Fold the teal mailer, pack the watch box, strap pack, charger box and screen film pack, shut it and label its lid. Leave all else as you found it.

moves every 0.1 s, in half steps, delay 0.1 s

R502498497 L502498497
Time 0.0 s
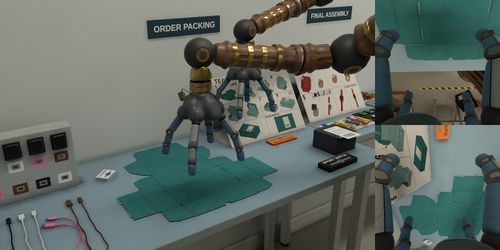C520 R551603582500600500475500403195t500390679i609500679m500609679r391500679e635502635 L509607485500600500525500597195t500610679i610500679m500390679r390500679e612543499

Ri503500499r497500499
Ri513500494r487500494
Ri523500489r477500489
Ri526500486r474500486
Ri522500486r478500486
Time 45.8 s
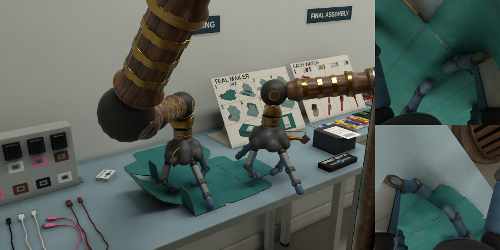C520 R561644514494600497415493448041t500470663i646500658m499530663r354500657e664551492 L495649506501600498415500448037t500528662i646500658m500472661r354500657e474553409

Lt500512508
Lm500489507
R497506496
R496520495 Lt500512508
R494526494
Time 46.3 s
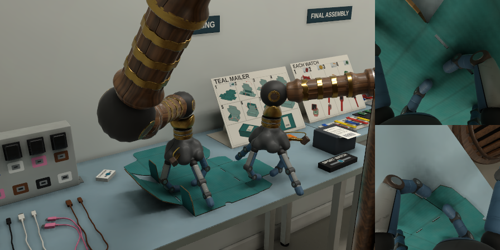C520 R560646514494600497415493448041t500470663i646500658m499530663r354500657e663552492 L495649506501600498415500448040t500529662i646500658m500470662r354500657e474552409

R492520493 Lm500490507
R490512492
R489504491 Lt500512508
R487500490m501500500 Lm500490507
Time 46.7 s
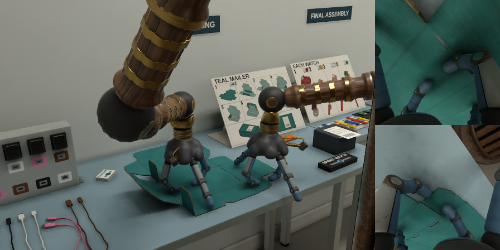C520 R559649513494600497415493448040t500470662i646500658m499530663r354500657e661552491 L495649506501600498415500448040t500529663i646500658m500470662r354500657e473552409

R487500490
R490498492
R492492493
R494484494t500503500
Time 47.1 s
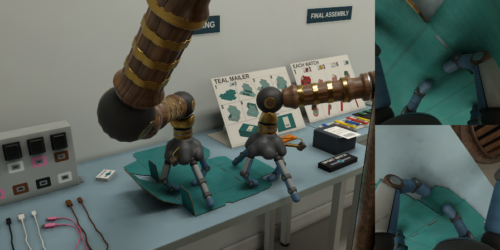C520 R557648512494600497415494448043t500467664i646500658m500530663r354500657e660553491 L495649506501600498415500448040t500530663i646500658m500470663r354500657e473552409

R494474494
R490466492t500505498
R485458490t500506497
R476454485499500502500t500507496 Lm500490507
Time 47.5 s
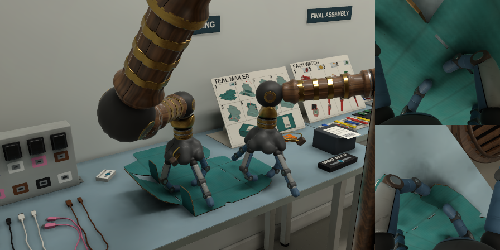C520 R556642511494600497415494448043t500467665i646500658m500530663r354500657e660552492 L495649506501600498415500448040t500530663i646500658m500470663r354500657e473552409

R468456480498500503500t500507495
R459462475497500505500t500507495
R451470468493500508500t500507496
R448480466492500510500t500505499 Lt500512507
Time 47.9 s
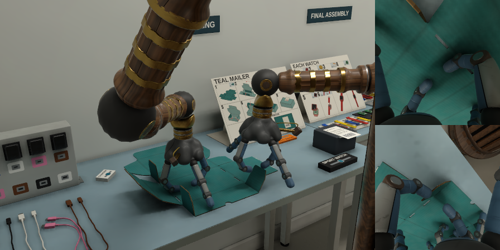C520 R549633507491599495415490449037t500473659i646500658m500530663r354500657e657553493 L495649506501600498415500448040t500530663i646500658m500470663r354500657e473552409

R446490465492500514500 Lm500490507
R446502465491500516500t500498503
R449512469491500516500t500496504
R452524471490500517500t500495505 Lm499490507
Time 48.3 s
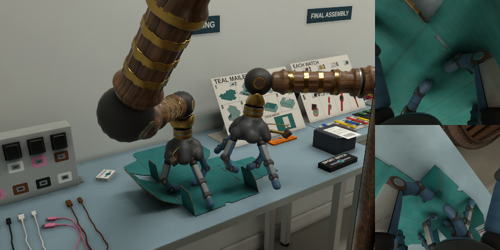C520 R539632500483598489416480449034t500476659i646500658m500530663r354500657e654555491 L495648506501600498415500448041t500531663i646500658m500470663r354500657e473552409

R459536475489500519500t500494505
R468544480490500517500t500496503 Lt500510507
R480550487492500514500t500497502e496518470
R490526492497500510500
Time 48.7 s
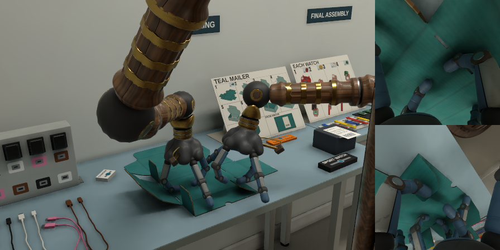C520 R530642495471594482420465451040t500470664i646500658m500530663r354500657e651560484 L495648506501600498415500448041t500531663i646500658m500470663r354500657e473553409

R499480497501500503500t500498500
R508440502503500495500
R517416510506500490500 Lt500509507
R531418517508500486500t500501499
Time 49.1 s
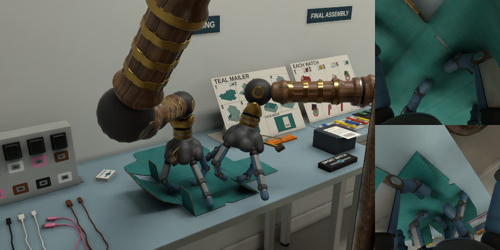C520 R531634496472594483419467451041t500469664i646500658m500530663r354500657e652559485 L495648506501600498414500448041t500531663i646500658m500470663r354500657e473553409

R544438527509500484500
R556462543509500484500 Lm499491507
R566484557509500484500t500501499
R559496567507500488500
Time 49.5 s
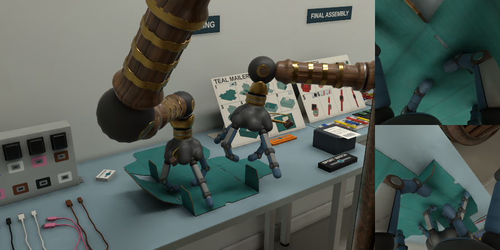C520 R542622504482598490416479449041t500469663i646500658m500530663r354500657e657554492 L495648506501600498414500448041t500531663i646500658m500470663r354500657e473553409

R536500575504500489500 Lt500508506
R509502583503498490500 Lm499491506
R484504590504500493500
R467506596506500494500
